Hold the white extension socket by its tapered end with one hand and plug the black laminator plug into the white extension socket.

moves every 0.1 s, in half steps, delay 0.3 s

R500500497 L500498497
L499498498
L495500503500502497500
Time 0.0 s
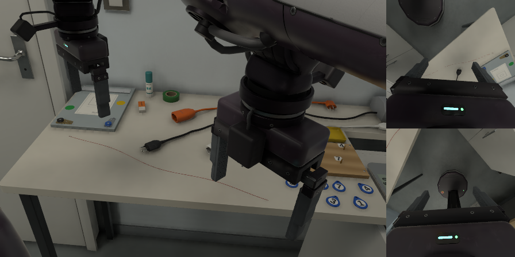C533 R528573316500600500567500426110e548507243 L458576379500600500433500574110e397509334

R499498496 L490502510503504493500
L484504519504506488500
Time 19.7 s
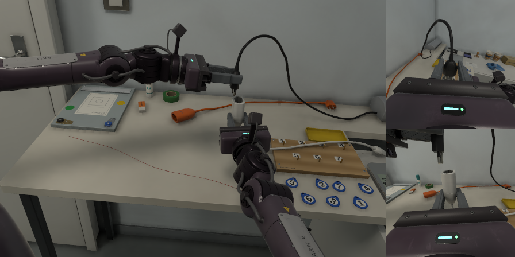C533 R537605422494501600600494506027e554594277 L536576419599504509509497401034e401565374

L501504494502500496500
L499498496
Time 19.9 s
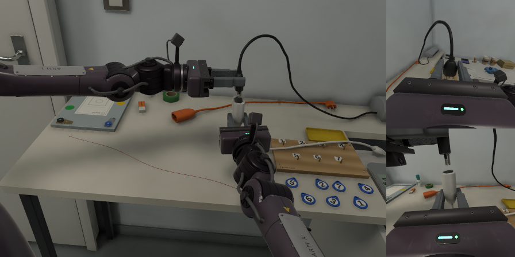C533 R537605422494501600600494506027e554594277 L538578419600494507507499400034e403565375

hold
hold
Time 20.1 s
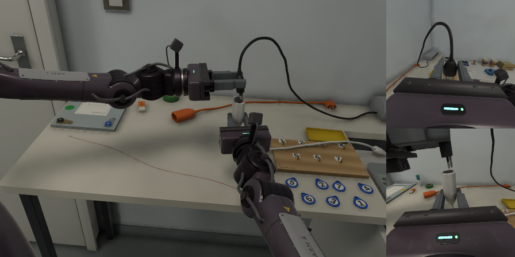C533 R537605422494501600600494506027e554594277 L538578419600494507507500400034e404566375

L502500499500502510500
L502504499501504519500
L500512497503504515500
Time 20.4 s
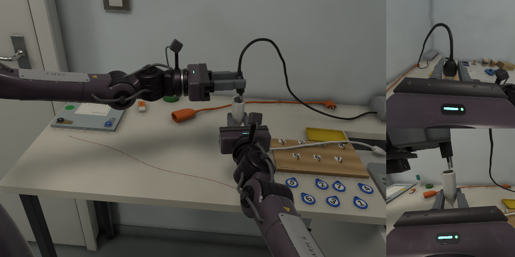C533 R537605421494501600600494506027e554594277 L538578419600493507507500400034e404566375

L500520497
L502522496
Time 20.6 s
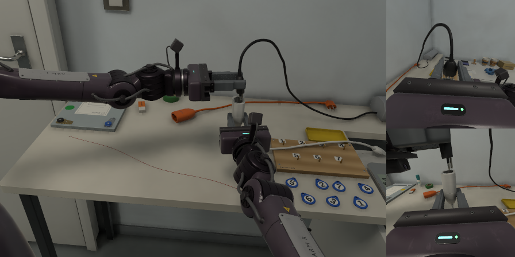C533 R537605422494501600600494506027e554594277 L538579419600500505505500400034e403565375

L502522496
L500518497
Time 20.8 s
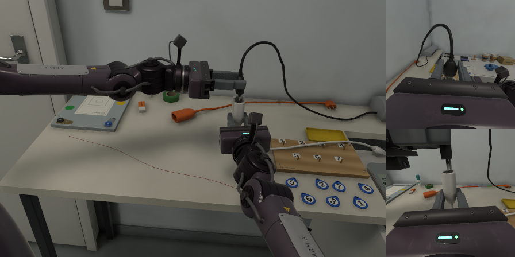C533 R537605421494501600600494506027e554594277 L538580419600503504504501400034e404565375

L499512496
L499512496
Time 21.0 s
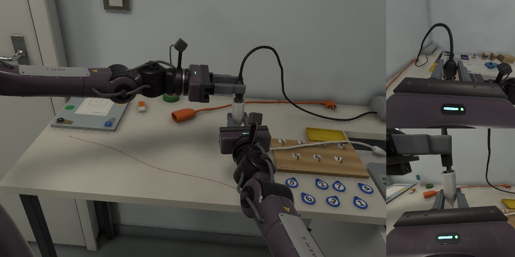C533 R537605422494501600600494506027e554594277 L538583419600503504504501400034e405565375

L500510497
L500508497
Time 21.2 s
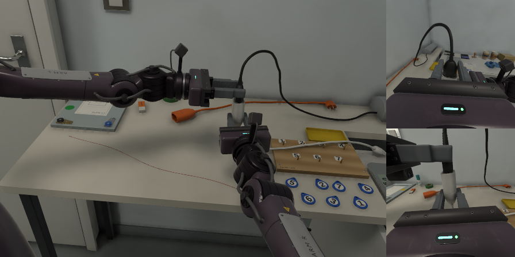C533 R537605422494501600600494506027e554594277 L538585419600503504504501400034e405565375

hold
hold
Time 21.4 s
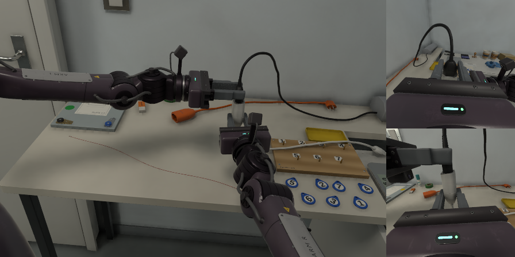C533 R537605421494501600600494506027e554594277 L538586419600502505504501400034e405566375

hold
L502516496
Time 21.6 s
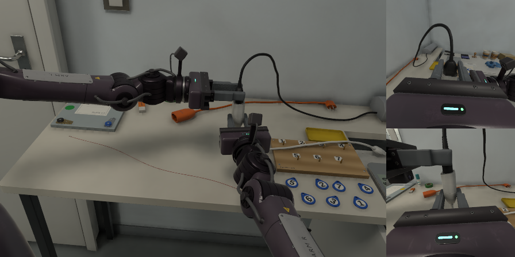C533 R537606422494501600600494506027e554594277 L538586419600502505504501400034e405566375

L502528496
L502538496
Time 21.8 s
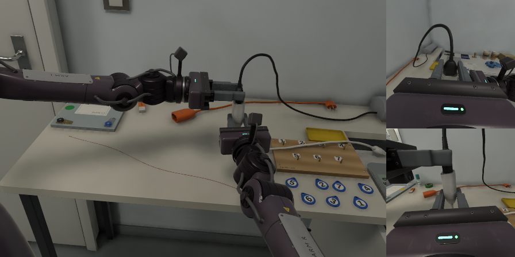C533 R537605422494501600600494506027e554594277 L538586419600502505505501400034e405566375

L502538496
L501540494
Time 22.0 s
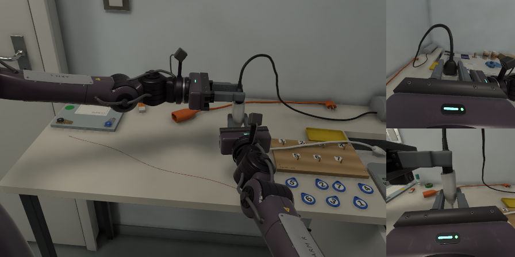C533 R538606421494502600600494506027e554594277 L539588419600501505505501400034e406566376

L501540494
L499536496
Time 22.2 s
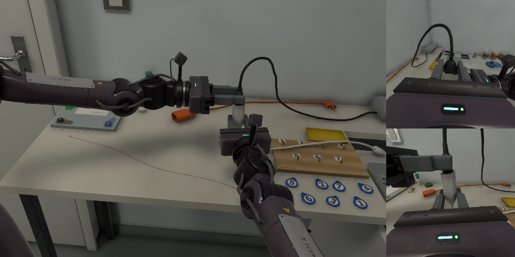C533 R538607421494502600600494506027e554595277 L539590419600500505505501400034e406567376

L499532496
L499516496
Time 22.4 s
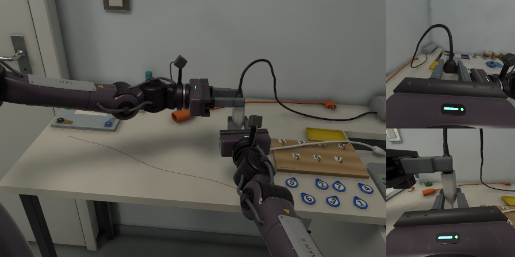C533 R538608421494503600600495506027e554595277 L539591419600499505505502400034e407567376

L498502497
L497490495
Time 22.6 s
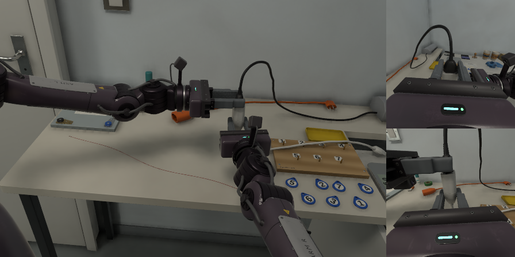C533 R538608421494503600600495506027e554595277 L539591419600499505505502400034e407568376

L497484495
L499490496
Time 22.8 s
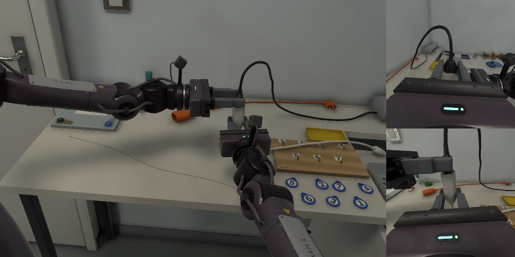C533 R538607421494502600600495506027e554594277 L539590419600500505505502400034e406567376

hold
hold
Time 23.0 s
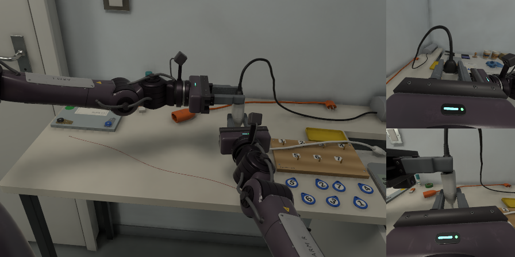C533 R537605422494501600600495506027e554594277 L538588419600502505505502400034e405566376

L501510494
L501522494
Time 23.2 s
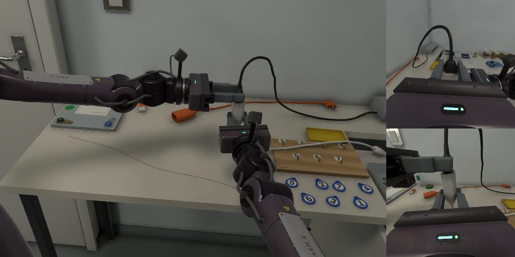C533 R537604422494501600600495506027e554594277 L539588419600502505505502400034e405566376

L501530494
L500536497
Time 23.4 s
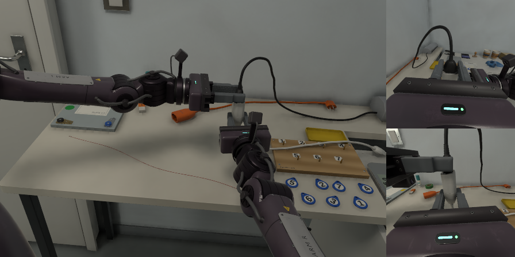C533 R537605421494501600600494506027e554594277 L539588419600502505505501400034e405566376

L500540497
L499542496
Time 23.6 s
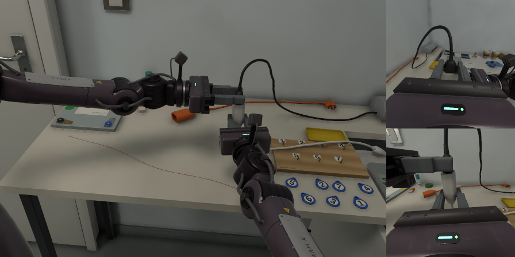C533 R538606421494502600600494506027e554594277 L539590419600501505505501400034e406567376

L499542496
L499542496
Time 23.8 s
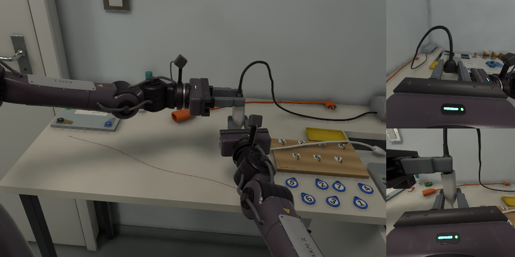C533 R538608421494503600600494506027e554595277 L539591419600499504504501400034e407568376

hold
L499536496
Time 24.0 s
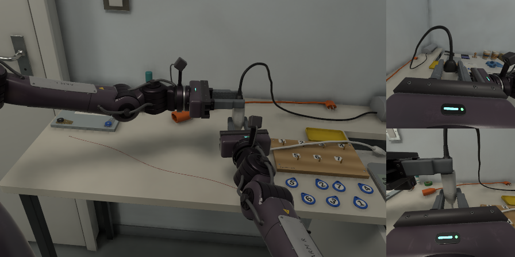C533 R538608421494503600600494506027e554595277 L539592419600499504504501400034e407568376

hold
hold
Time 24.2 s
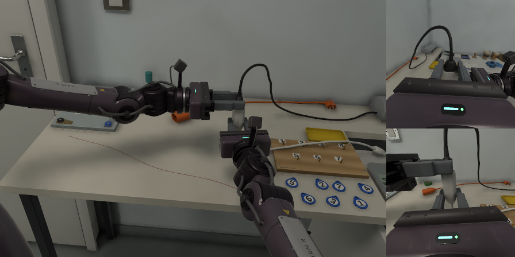C533 R538609421494504600600494506027e554595277 L539593419600499504504501400034e407568376

hold
L498520497
L498504497
L498492497
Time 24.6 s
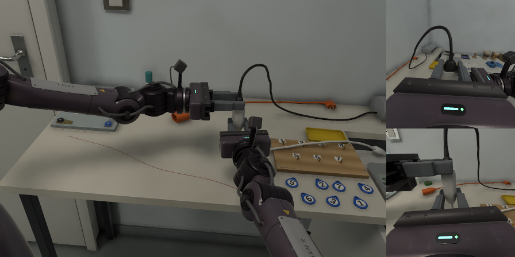C533 R538609421494504600600494506027e554595277 L539593419600499504504501400034e407568376

L498486497e503488500
L498486497
